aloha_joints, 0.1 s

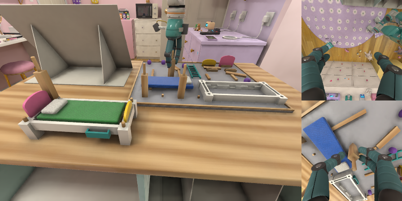R joints 75 82 -83 78 -79 70 -97, 474 -493 881, 1 0 -100, 31 -95 0, 32, tips 0 -25 146, 12 24 147, -12 24 147. L joints 64 112 -39 124 -64 93 -104, 300 389 1097, 0 0 -100, -76 -65 0, 112, tips 0 66 145, 12 -64 147, -12 -64 147. Torso joints 484. Base. Head -46 35. Camera 170 -63 1056, 57 -59 -57, -72 -70 0
[1.112, 1.952, -0.686, 2.158, -1.118, 1.620, -1.814, 0.89, 0.000, 0.066, 0.145, 0.012, -0.064, 0.147, -0.012, -0.064, 0.147, 1.302, 1.428, -1.457, 1.362, -1.387, 1.218, -1.698, 0.25, 0.000, -0.025, 0.146, 0.012, 0.024, 0.147, -0.012, 0.024, 0.147, 0.484, 0.000, 0.000, 0.000, -0.797, 0.612]

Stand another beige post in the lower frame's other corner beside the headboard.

[1.112, 1.952, -0.686, 2.158, -1.118, 1.620, -1.815, 0.89, 0.000, 0.066, 0.145, 0.012, -0.065, 0.147, -0.012, -0.065, 0.147, 1.286, 1.419, -1.460, 1.357, -1.392, 1.198, -1.696, 0.25, 0.000, -0.025, 0.146, 0.012, 0.025, 0.147, -0.012, 0.024, 0.147, 0.484, 0.000, 0.000, 0.000, -0.797, 0.611]
